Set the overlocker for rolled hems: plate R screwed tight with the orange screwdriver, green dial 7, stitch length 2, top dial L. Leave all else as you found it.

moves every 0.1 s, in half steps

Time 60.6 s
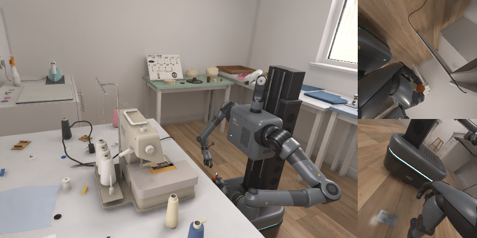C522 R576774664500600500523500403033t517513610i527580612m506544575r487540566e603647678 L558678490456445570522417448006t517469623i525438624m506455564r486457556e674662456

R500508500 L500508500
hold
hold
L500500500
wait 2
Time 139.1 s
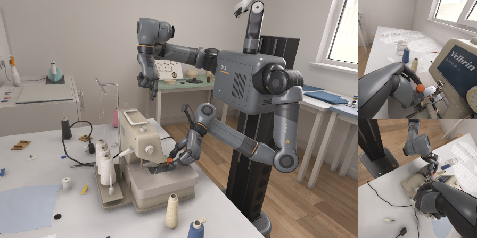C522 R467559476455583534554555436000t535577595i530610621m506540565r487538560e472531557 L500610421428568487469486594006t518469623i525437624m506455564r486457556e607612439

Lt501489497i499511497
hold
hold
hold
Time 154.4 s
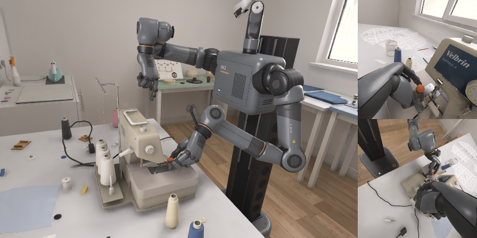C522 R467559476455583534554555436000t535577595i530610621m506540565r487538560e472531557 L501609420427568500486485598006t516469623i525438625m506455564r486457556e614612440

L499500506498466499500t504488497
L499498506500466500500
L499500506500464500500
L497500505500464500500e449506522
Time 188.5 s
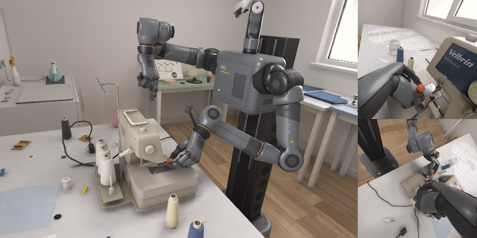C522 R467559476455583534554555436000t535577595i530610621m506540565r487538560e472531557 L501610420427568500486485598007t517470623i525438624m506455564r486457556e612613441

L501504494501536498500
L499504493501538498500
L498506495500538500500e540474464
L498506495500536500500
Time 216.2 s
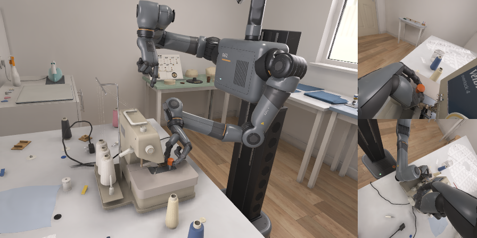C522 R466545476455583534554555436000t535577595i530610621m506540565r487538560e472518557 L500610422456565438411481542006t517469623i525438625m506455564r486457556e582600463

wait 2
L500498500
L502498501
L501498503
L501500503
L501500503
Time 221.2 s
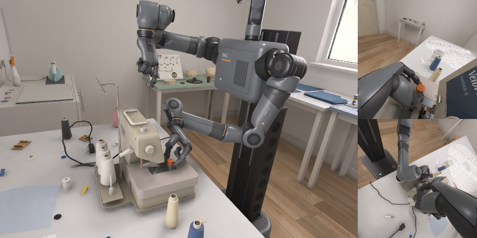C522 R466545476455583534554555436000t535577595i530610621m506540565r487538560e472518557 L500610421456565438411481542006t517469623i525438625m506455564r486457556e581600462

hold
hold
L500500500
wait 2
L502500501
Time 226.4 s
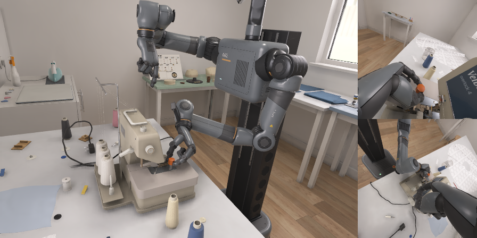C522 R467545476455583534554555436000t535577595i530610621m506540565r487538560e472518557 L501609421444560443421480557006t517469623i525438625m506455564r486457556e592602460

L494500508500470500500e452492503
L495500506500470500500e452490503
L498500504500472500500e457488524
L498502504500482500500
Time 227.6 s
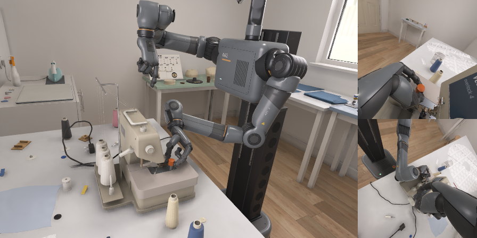C522 R467545476455583534554555436000t535577595i530610621m506540565r487538560e472518557 L500611421457560433410480540006t517469623i525438625m506455564r486457556e582600462

L499498497500508500500
L501500498500502500500
L500500500500492500500
L500500500500498500500
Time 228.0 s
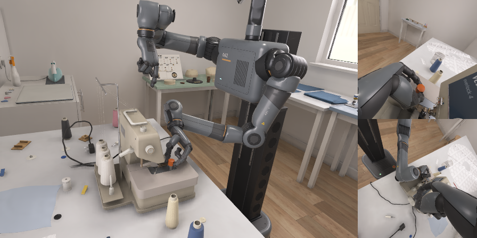C522 R467545476455583534554555436000t535577595i530610621m506540565r487538560e472518557 L500610421457560433410480540006t517469623i525438625m506455564r486457556e582600462

L501500498500508500500
L501500498500502500500
L501500498500492500500
L500500500500494500500
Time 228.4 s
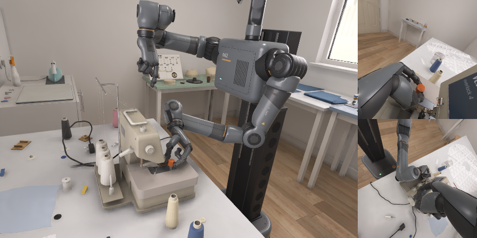C522 R467545476455583534554555436000t535577595i530610621m506540565r487538560e472518557 L500611421457560432410480539006t517469623i525438625m506455564r486457556e582600462

L499500502500502500500e503500490
Le503502493
L501500503500500500500
L501500503500498500500
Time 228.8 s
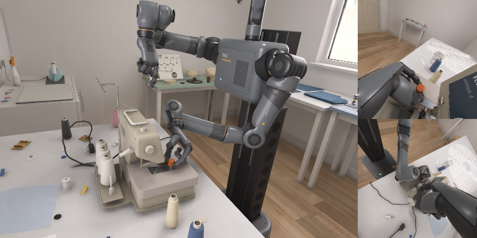C522 R467545476455583534554555436000t535577595i530610621m506540565r487538560e472518557 L500611421456560433411480540006t517469623i525438625m506455564r486457556e582600462

hold
hold
hold
hold
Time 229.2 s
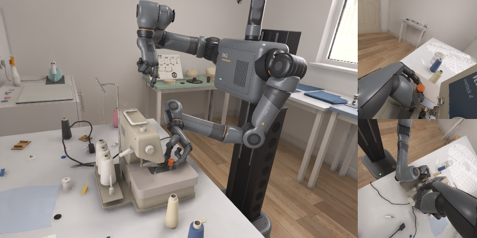C522 R466545476455583534554555436000t535577595i530610621m506540565r487538560e472518557 L500611421457560433411480540006t517469623i525438625m506455564r486457556e582600462

L501500498500512500500
L502502496500524500500e536508500
L504502495500528500500e546510507
L506500496500528500500
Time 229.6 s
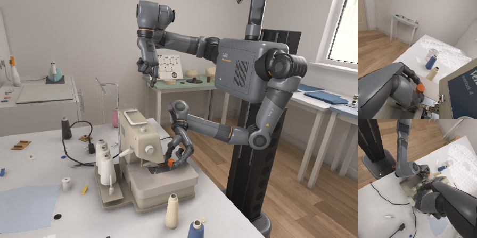C522 R467545476455583534554555436000t535577595i530610621m506540565r487538560e472518557 L500611421448560439417480552006t517469623i525438625m506455564r486457556e588602462

L504500495500530500500
L503502495500528500500
L502502496500516500500
L503500499500506500500
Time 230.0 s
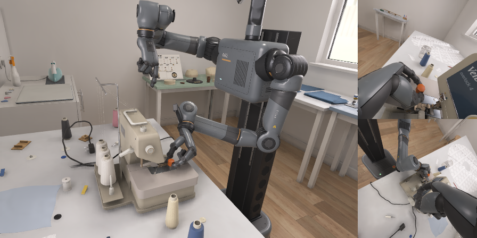C522 R467545476455583534554555436000t535577595i530610621m506540565r487538560e472518557 L501611421438560450428480566006t517469623i525438625m506455564r486457556e596603459

L500500500
hold
hold
hold
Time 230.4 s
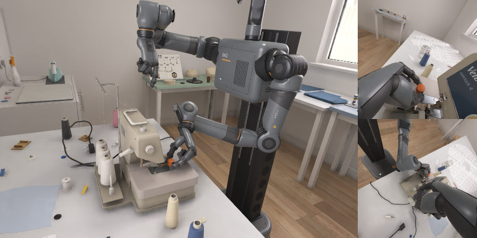C522 R467545476455583534554555436000t535577595i530610621m506540565r487538560e472518557 L501611421437560450428480566006t517469623i525438625m506455564r486457556e596603459

L502502501499502502500t503483495i498518493
L501502503497504505500t503482494i498520492
L502502501496512503500t503481494
L501502498496518498500t504481494
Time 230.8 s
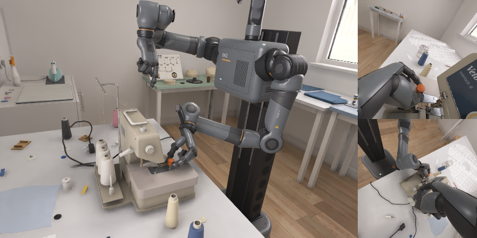C522 R466545476455583534554555436000t535577595i530610621m506540565r487538560e472518557 L501611421434558453432481571006t516469623i525438624m506455564r486457556e599603458

L500502496498524495500
L500500496499526493500
L499500497499528493500
L499500497498528495500
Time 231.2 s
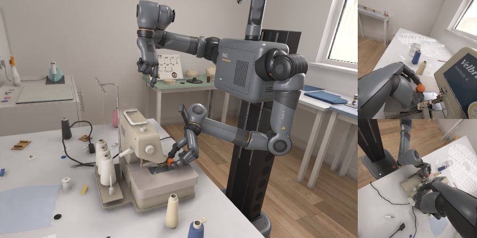C522 R467545476455583534554555436000t535577595i530610621m506540565r487538560e472518557 L500611421428561465446484583006t517469623i525438624m506455564r486457556e605602454

L499500497496526494500
L500502496495526496500e532492466
L500502496497528496500
L502500496500526500500
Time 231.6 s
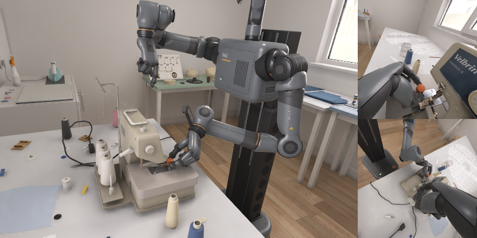C522 R467545476455583534554555436000t535577595i530610621m506540565r487538560e472518557 L500610421425562478464488592006t517469623i525438624m506455564r486457556e612601448

L502502496500516500500
hold
hold
hold
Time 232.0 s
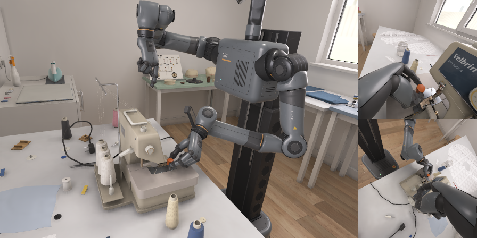C522 R466545476455583534554555436000t535577595i530610621m506540565r487538560e472518557 L500610420424562482468488594006t517469623i525438624m506455564r486457556e615600446

hold
L501496498
L502490496501500498500
L504488487504504497500
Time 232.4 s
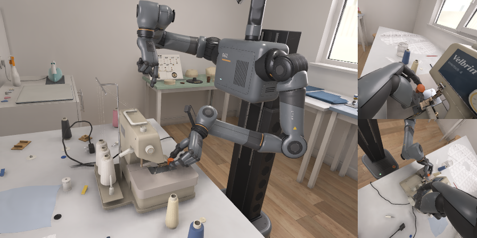C522 R466545476455583534554555436000t535577595i530610621m506540565r487538560e472518557 L501609420424563483468487594006t516469623i525438624m506455564r486457556e615600446

L510492476506508496500
L517494470506510496500
L518492473503510499500e527486477
L511494483
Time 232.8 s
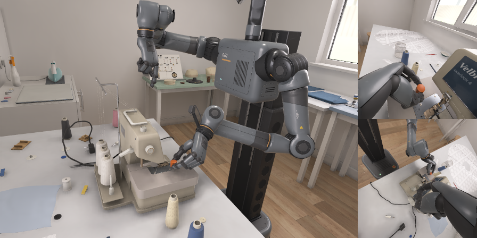C522 R467545476455583534554555436000t535577595i530610621m506540565r487538560e472518557 L504608414424564490475485596006t516469623i525438624m506455564r486457556e619598442

hold
L500500500
hold
hold
hold
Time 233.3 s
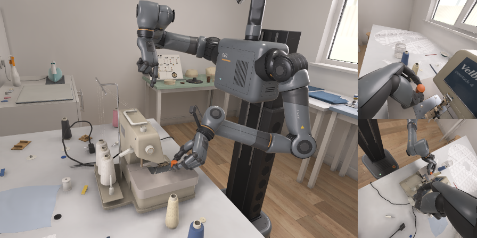C522 R466545476455583534554555436000t535577595i530610621m506540565r487538560e472518557 L504608414424564490475485596006t516469623i525438624m506455564r486457556e620598441

L498500504500512500500t505483495i499518493
L495500506500524500500t505484495i499517494
L492500507500534500500t505485495i499516494
L491502509500540500500t504485496i499515495
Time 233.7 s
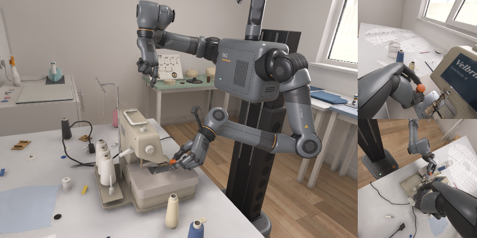C522 R466545476455583534554555436000t535577595i530610621m506540565r487538560e472518557 L503608416424564501489485598006t517469623i525438625m506455564r486457556e624595438

L490502511500544500500t503486496e532466451
L489502513500544500500e525462448
L489502510500538500500i499514495e518466453
L492502507500530500500
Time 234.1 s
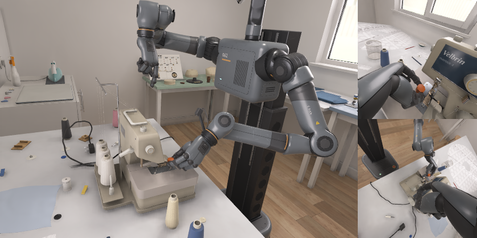C522 R467545476455583534554555436000t535577595i530610621m506540565r487538560e472518557 L501609419428565524520486597006t517469623i525438625m506455564r486457556e629588428

L496506503500516500500
L499510502500506500500t503487496
L500510500
hold
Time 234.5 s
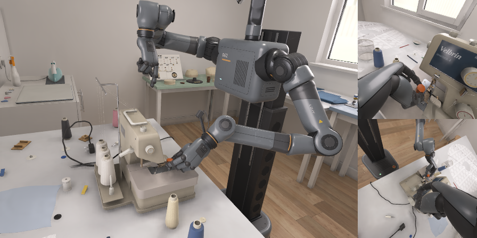C522 R467545476455583534554555436000t535577595i530610621m506540565r487538560e472518557 L500610420430565530527486595006t517469623i525438625m506455564r486457556e630586426

hold
hold
hold
hold
L500502500500498500500
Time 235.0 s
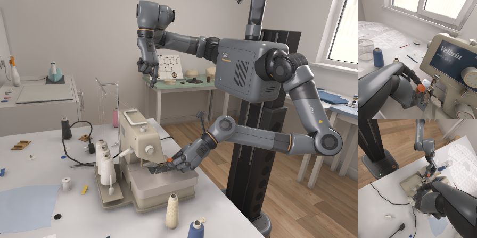C522 R467545476455583534554555436000t535577595i530610621m506540565r487538560e472518557 L500610419430565530527486595007t517470623i525438625m506455564r486457556e630586426

L501502503500484500500
L502502505500470500500
L503502508500462500500
L500502509500460500500e467536551
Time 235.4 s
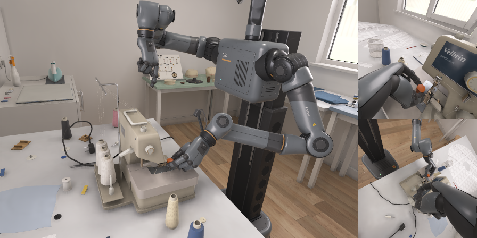C522 R467545476455583534554555436000t535577595i530610621m506540565r487538560e472518557 L500610420425564517510486598007t517470623i525438625m506455564r486457556e627592434

L500502509500460500500e463532544
L499502506500460500500e459528544
L499502506501462498500
L498502508501462498500
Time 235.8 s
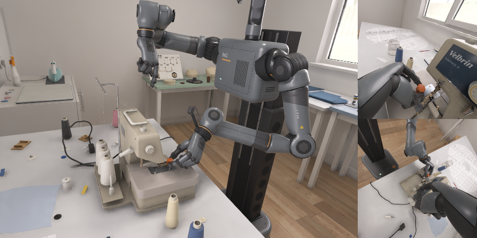C522 R467545476455583534554555436000t535577595i530610621m506540565r487538560e472517557 L500610420424565495482485597007t517470623i525438625m506455564r486457556e619598443

L498502508500460500500
L498502508500460500500
L497502507500460500500
L497502505500462500500e443510530
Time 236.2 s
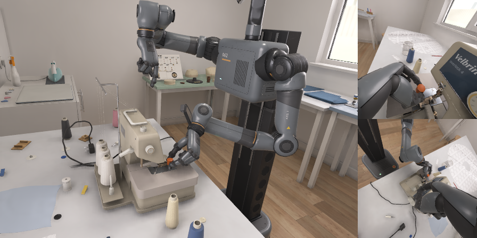C522 R467545476455583534554555436000t535577595i530610621m506540565r487538560e472517557 L500610421428564474455485588007t517470623i525438625m506455564r486457556e608602453

L497502505500462500500
L497500505500464500500
L498496504501476498500
L498490499501492498500
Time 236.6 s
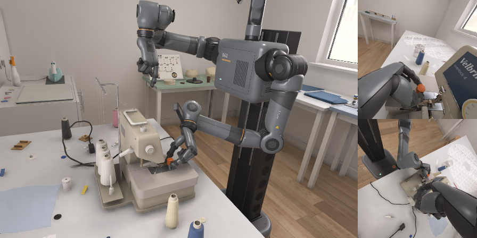C522 R466545476455583534554555436000t535577595i530610621m506540565r487538560e472518557 L500610422436565458436485575007t517470623i525438625m506455564r486457556e598603458

L500490496500512500500
L503494495500528500500
L504498495500536500500e555494464
L504498495499538502500
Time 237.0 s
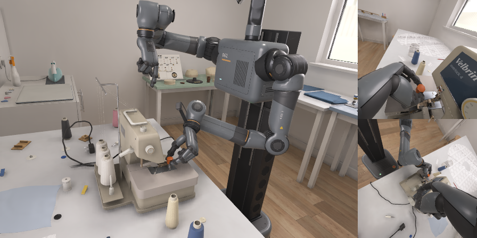C522 R467545476455583534554555436000t535577595i530610621m506540565r487538560e472518557 L500609421431565469449485585007t517470623i525438625m506455564r486457556e604602454

L503500495500538500500
L501500494500536500500
L501500494502536501500
L503500493502536501500e549482459
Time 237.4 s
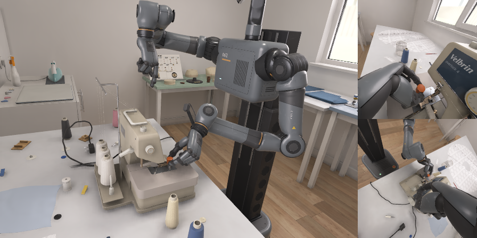C522 R466545476455583534554555436000t535577595i530610621m506540565r487538560e472517557 L500609421425565487470486594007t517470623i525438625m506455564r486457556e615600447

L502498492500538500500
L501498494500538500500
L498500495500536500500
L499500493500536500500e536468453
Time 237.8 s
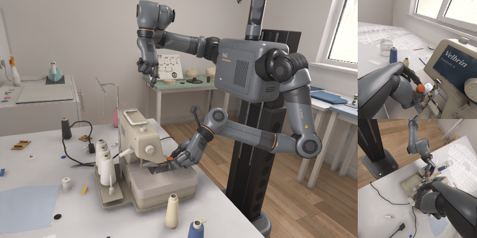C522 R467545476455583534554555436000t535577595i530610621m506540565r487538560e472518557 L500609420425565510501485599007t517470623i525438625m506455564r486457556e624595438

L499502493500536500500
L501502494501534503500
L500506496501522503500
L501510498500508500500
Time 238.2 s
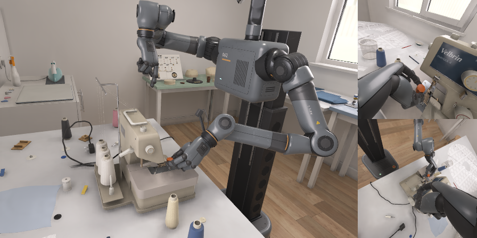C522 R467545476455583534554555436000t535577595i530610621m506540565r487538560e472517557 L500610420428564528524485596007t517470623i525438625m506455564r486457556e630589430

hold
hold
hold
hold
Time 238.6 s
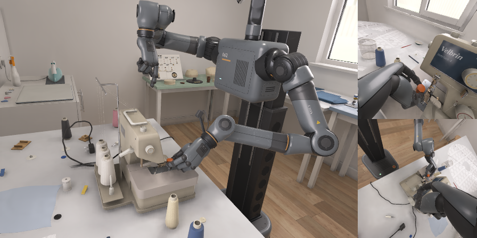C522 R467545476455583534554555436000t535577595i530610621m506540565r487538560e472517557 L500610420429564528524485596007t517470623i525438625m506455564r486457556e630589430

L501502503500484500500
L502502505500468500500e478532541
L500502509500462500500
L500502509500462500500
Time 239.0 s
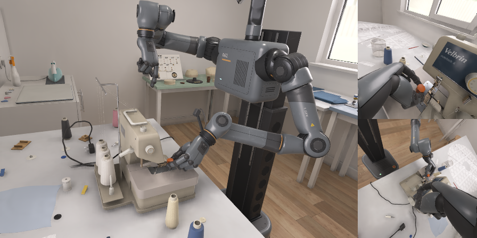C522 R467545476455583534554555436000t535577595i530610621m506540565r487538560e472518557 L500610420425564514506485599007t517470623i525438625m506455564r486457556e626594436

L499502506501462498500t502487496i499513495
L499502506501462498500
L499502506500462500500
L499502506498462499500e453518537
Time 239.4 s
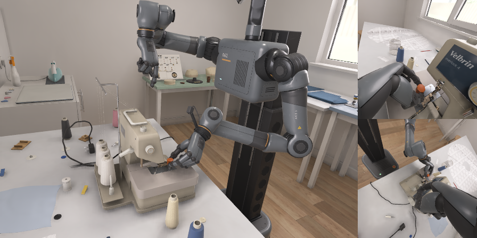C522 R467545476455583534554555436000t535577595i530610621m506540565r487538560e472518557 L501610420424564494479485597007t517470623i525439624m506455564r486457556e618600447

L498502508498462499500
L497502507500460500500
L497502507500460500500
L497500507500464500500
